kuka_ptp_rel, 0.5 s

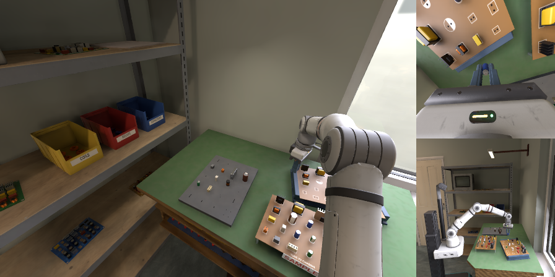R joints 2 42 72 0 65 -62, 712 -21 105, 1 0 -100, -87 49 0, 14. Torso joints 406. Base. Camera 9 176 659, 81 25 -54, 30 -96 0

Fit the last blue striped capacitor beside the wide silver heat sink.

PTP_REL {A1 11.02, A2 8.33, A3 -14.17, A4 0.37, A5 6.17, A6 -33.04}
GRIP(0.0)
